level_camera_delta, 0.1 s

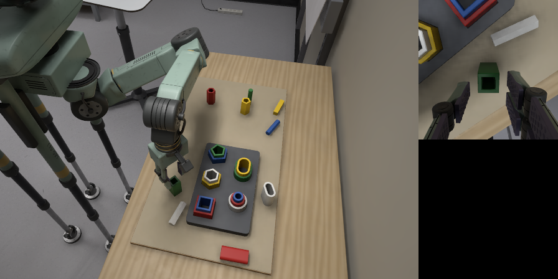R -98 714 436, -1 100 0, -77 -1 -64, 42. Base. Camera 820, 0 79 62, 100 0 0

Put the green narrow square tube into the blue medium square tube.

R500511500500500499500
